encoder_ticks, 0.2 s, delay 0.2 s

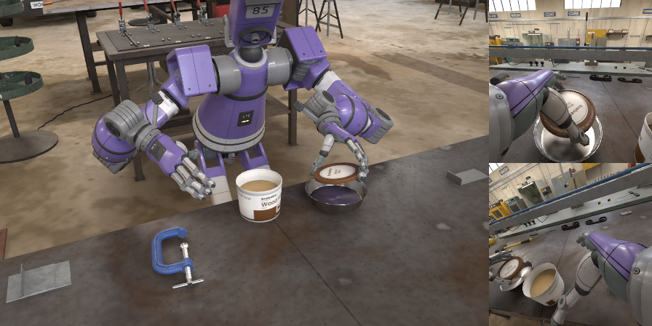R joints 53 56 12 109 89 -75 44, 517 -283 138, 9 78 -62, 99 -12 -1, 96, tips 15 -36 106, 21 130 107, 4 131 108, -13 131 105. L joints 84 29 -53 125 8 -85 95, 576 16 87, 49 -47 -73, -86 -39 -33, 96, tips 18 16 121, 24 -130 110, 5 -110 125, -13 -106 122. Torso joints 332. Camera 1362 -516 613, -83 31 -47, 38 92 -5
2655,2687,2190,3293,3060,1194,2550,96,15,-36,106,21,130,107,4,131,108,-13,131,105,3003,2381,1443,3475,2136,1076,3133,96,18,16,121,24,-130,110,5,-110,125,-13,-106,122,332

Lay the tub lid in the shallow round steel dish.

2655,2686,2190,3294,3060,1195,2550,96,15,-37,106,21,130,107,4,131,108,-13,131,105,2949,2401,1425,3451,2071,1151,3143,96,16,-1,124,24,-130,110,5,-98,127,-11,-96,124,332
